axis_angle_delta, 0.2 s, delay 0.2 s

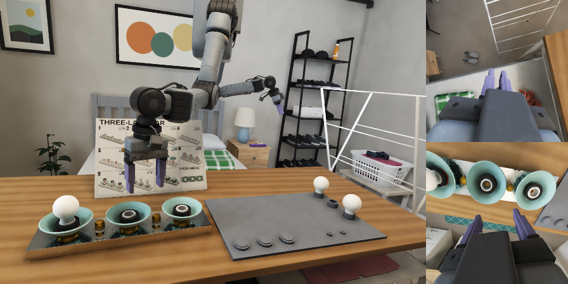R -92 -725 173, -1 -3 -100, 74 67 -3, 69. L 438 301 271, 48 13 -87, -4 -98 -17, 14. Base. Camera 105 -1280 446, -6 97 -26, 99 8 8

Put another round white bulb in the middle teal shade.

right position: 11.1 4.0 0.5; rotation: -0.09 0.03 1.00 18.9
left position: 0.0 0.0 0.0
base: 0.0 0.0 0.0
